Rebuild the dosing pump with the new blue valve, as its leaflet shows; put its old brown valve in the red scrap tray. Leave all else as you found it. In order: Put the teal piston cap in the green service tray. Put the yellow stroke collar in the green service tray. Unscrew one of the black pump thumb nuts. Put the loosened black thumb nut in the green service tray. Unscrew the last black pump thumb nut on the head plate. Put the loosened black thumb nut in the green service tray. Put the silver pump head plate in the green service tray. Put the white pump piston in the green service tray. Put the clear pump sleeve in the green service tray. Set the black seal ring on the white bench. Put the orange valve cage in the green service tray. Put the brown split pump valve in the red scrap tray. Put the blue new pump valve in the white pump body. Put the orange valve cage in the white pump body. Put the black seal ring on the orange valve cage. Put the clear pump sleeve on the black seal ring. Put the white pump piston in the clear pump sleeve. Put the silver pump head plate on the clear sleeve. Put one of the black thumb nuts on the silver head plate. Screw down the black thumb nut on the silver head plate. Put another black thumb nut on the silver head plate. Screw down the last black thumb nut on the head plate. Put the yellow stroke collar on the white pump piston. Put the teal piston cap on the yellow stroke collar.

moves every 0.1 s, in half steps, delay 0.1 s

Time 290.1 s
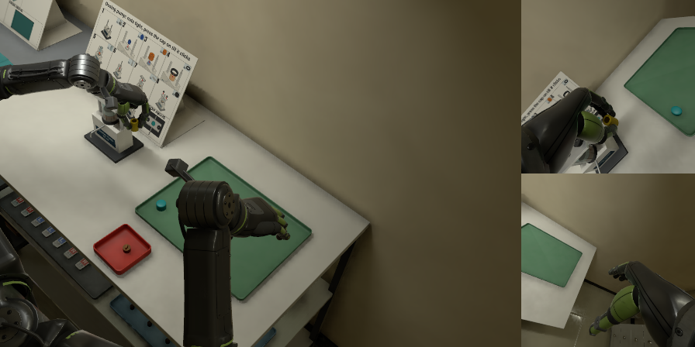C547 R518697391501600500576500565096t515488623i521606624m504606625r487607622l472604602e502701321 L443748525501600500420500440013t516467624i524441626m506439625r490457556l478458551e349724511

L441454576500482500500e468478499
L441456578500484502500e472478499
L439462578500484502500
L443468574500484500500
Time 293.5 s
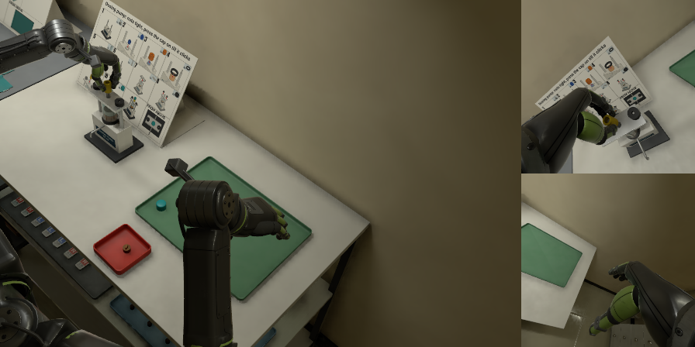C547 R518697391501600500576500565096t515488623i521606624m504606625r487607622l472604602e502701321 L425751550500600500434500424012t515467624i524441626m505439625r490457556l478458551e337723509

L498518498
hold
hold
hold
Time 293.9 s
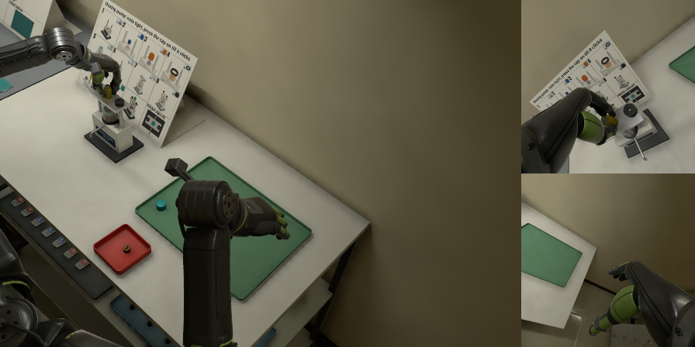C547 R518697391501600500576500565096t515488623i521606624m504606625r487607622l472604602e502701321 L425753550500600500434500424012t515468624i524441626m505439625r490457556l478458551e337723509

Lt500491498i499505499m500504499
L500496498t500497499i500502499m500502499
Lt500501500i500499500m500499500
Lt500503500i500496500m500497500
L498494500t501504500i500494500m500495500
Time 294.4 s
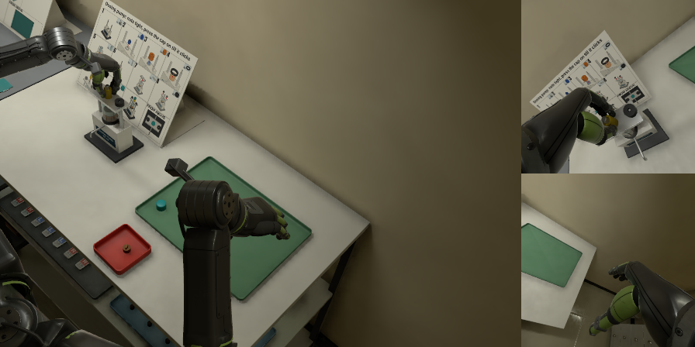C547 R518697391501600500576500565096t515488623i521606624m504606625r487607622l472604602e502701321 L425753549500600500434500424015t515469625i524440626m505438625r490457556l478458551e337723509

L498490498t500511500i500487500m500488500r500500503l500501501
L498474498t500508500i500490500m500491500r500501504l501502505
L500454496500502500500m501495500r500502507l500501504
L505436489500506500500r500501504l500501503
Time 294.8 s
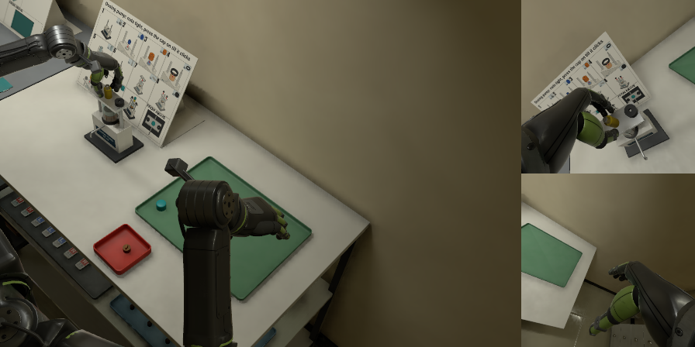C547 R518697391501600500576500565096t515488623i521606624m504606625r487607622l472604602e502701321 L425749550500600500434500425036t515478625i524428626m506428625r490458559l478460554e338722509

L514434477500510500500r500499503l500500502
L533470450500514500500r500500502
L549514427500518500500l501500502e522504504
L556540416500518500500r500500502
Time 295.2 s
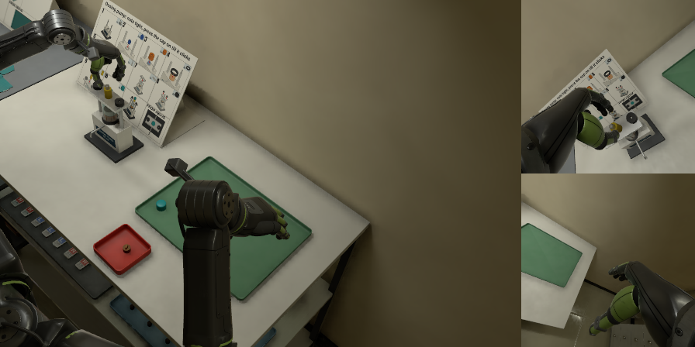C547 R518697391501600500576500565096t515488623i521606624m504606625r487607622l472604602e502701321 L432742540500600500427500432036t515479624i524427626m506428625r490459564l478460557e343721510

L556546416500518500500r500500502l500500502
L556552418500518500500r500501501
L554554420498518500500r500501501l500500501
L553556422498516500500
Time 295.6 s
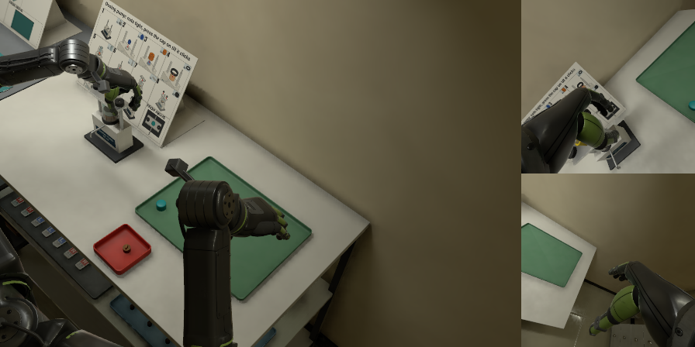C547 R518697391501600500576500565096t515488623i521606624m504606625r487607622l472604602e502701321 L444753522500600500418500443036t515479624i524427626m506428625r490459566l478460559e350726510

L551560425500516500500
L551562425500518498500e542532494
L549564427500518498500e541532492
L547566429500516500500e543534490
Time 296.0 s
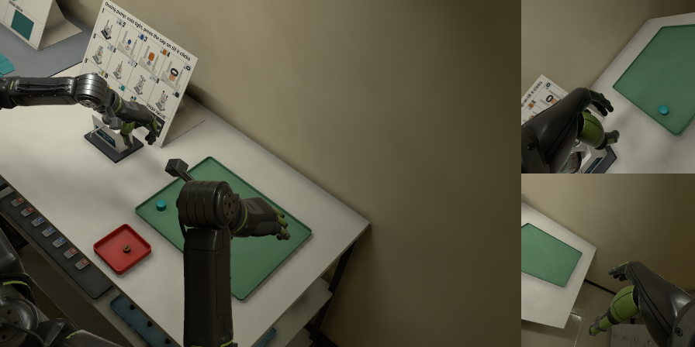C547 R518697390501600500576500565096t515488623i521606624m504606625r487607622l472604602e502701321 L454765507500600500412500452036t515479624i524427626m506428625r490460566l478460559e359734509

L545570431500516500500
L544572435500516498500
L540572442500516498500
L526560461500512500500
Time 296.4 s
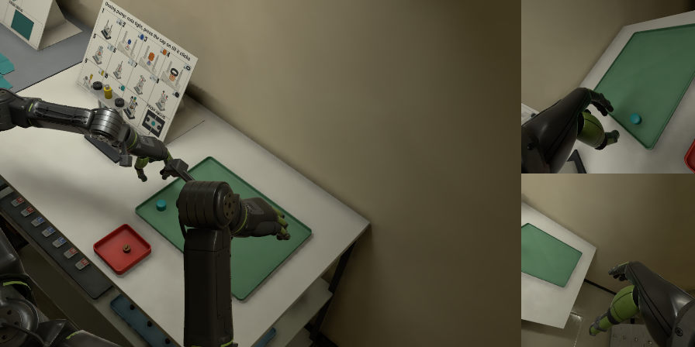C547 R518697390501600500576500565096t515488623i521606624m504606625r487607622l472604602e502701321 L465781492500600500407500464036t515479624i524427626m506428625r490460566l478460559e369743505

L510544483500508500500
L500524496
L496508498500502498500
hold
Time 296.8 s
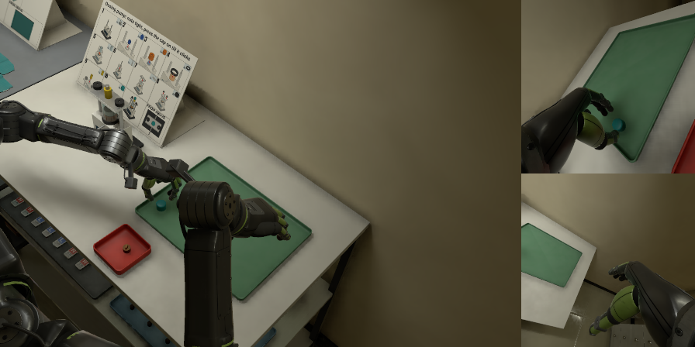C547 R518697390501600500576500565096t515488623i521606624m504606625r487607622l472604602e502701321 L468790488500600500405500469036t515479624i524427626m506428625r490460566l478460559e370746504

L498498500
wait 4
L496498502
hold
hold
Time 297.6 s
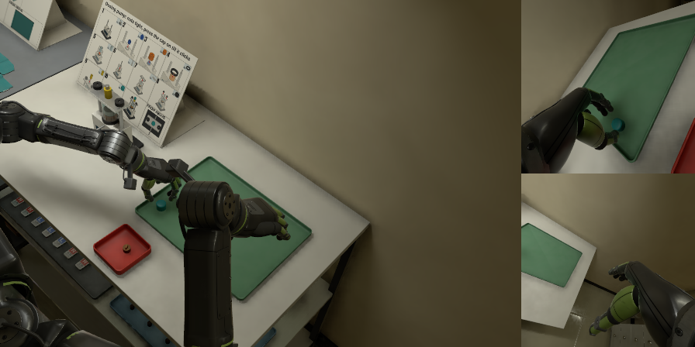C547 R518697390501600500576500565096t515488623i521606624m504606625r487607622l472604602e502701321 L467790488500600500405500469036t515479624i524427626m506428625r490460566l478460559e369746504

hold
L496510500
L496522502
L496532502
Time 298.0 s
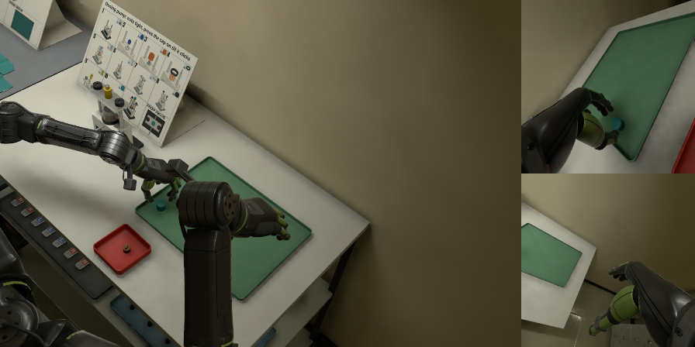C547 R518697390501600500576500565096t515488623i521606624m504606625r487607622l472604602e502701321 L467792489500600500405500469036t515479624i524427626m506428625r490460566l478460559e369747503

L498536500
L498530498
L498520500
hold
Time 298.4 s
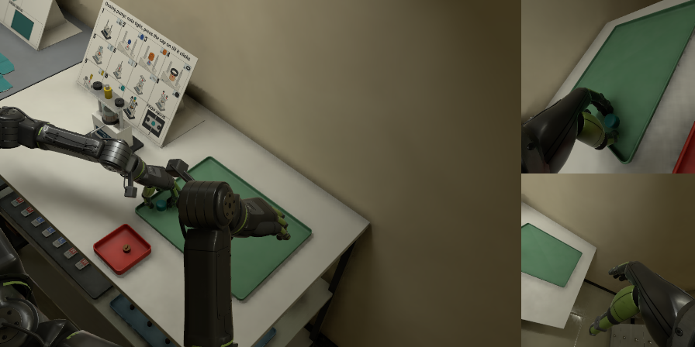C547 R518697390501600500576500565096t515488623i521606624m504606625r487607622l472604602e502701321 L467799489500600500405500469036t515479624i524428626m506428625r490460566l478460559e369750502

hold
hold
L498500500t500495500i500506500m500505500
L498498500
Lt500495500i500506500m500505500
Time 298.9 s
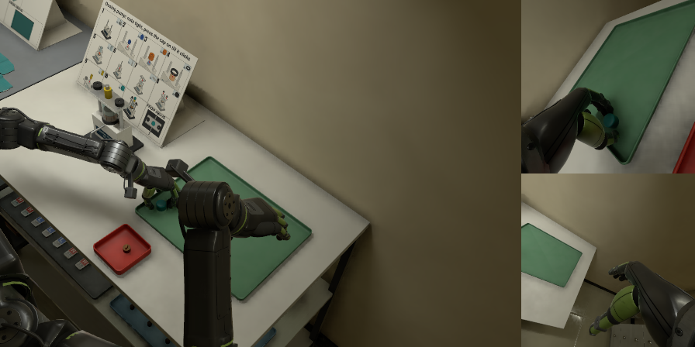C547 R518697390501600500576500565096t515488623i521606624m504606625r487607622l472604602e502701321 L467799489500600500405500469032t515477624i524430626m506430625r490460566l478460559e369750502

L496498498t500495500i500507500m500505500
Lt500496500i500506500m500505500
Lt500495500i500507500m500505500
L498498500t500497499i499503499m500501499
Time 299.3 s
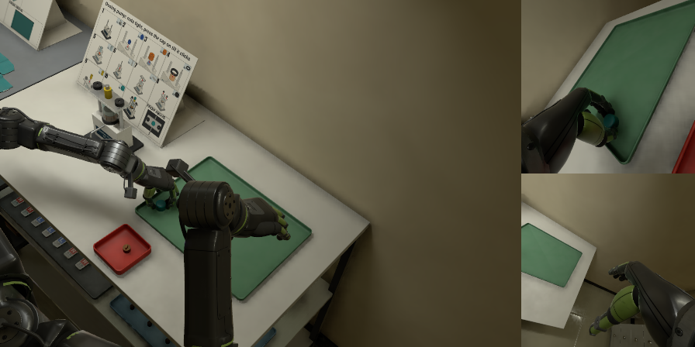C547 R518697390501600500576500565096t515488623i521606624m504606625r487607622l472604602e502701321 L467799489500600500405500469023t515473625i524436626m506436626r490460566l478460559e368750502

Lt501492498i499504498m500502498r500500499l501500499
Lt501487497i499505498m500504498r500500497l501500497
Lt502487496i499506498
Lm499505499r500500497
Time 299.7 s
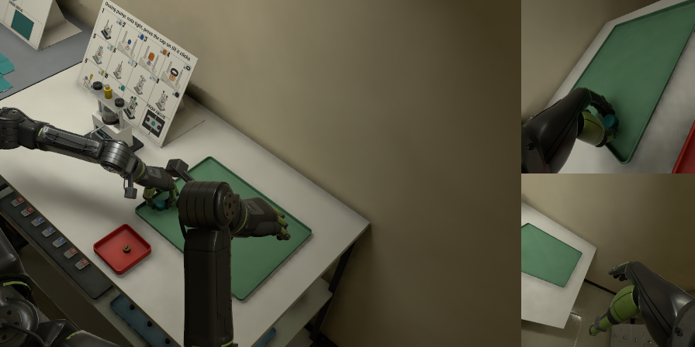C547 R518697390501600500576500565096t515488623i521606624m504606625r487607622l472604602e502701321 L467799489500600500405500469021t515472624i524437626m507436625r490460563l479460557e369750502

Lt501488497i499507498m499506498r500500497l500500498
L498494500t501486497i498509498m499507498l500500498
L498478500t502481495i498511497m500509497r500500497l500499498
L496456502500498500500t502480494r500500497l500499498
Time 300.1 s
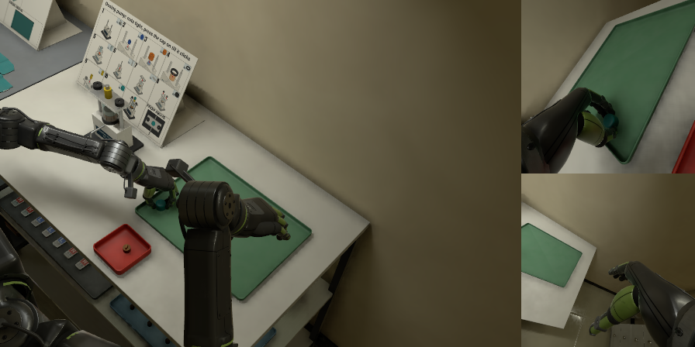C547 R518697390501600500576500565096t515488623i521606624m504606625r487607622l472604602e502701321 L467797489500600500405500469020t515472624i524437626m506437625r490460560l479460554e369749502

L487432513500492500500t502479493i498512496m500510496l500499498e498466516
L477416528500486500500r500499498l500499498
L466412544500484500500
L459416554500484500500
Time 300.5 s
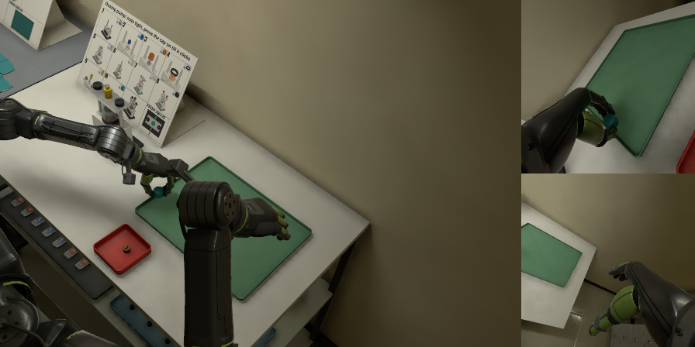C547 R518697390501600500576500565096t515488623i521606624m504606625r487607622l472604602e502701321 L463781494500600500408500461019t515471624i524438626m506437625r490459558l478459552e366741506

L456418561500484500500r499499499l500499499
L454422563500486500500
L452424563500486502500
L450426565500484502500r500499499
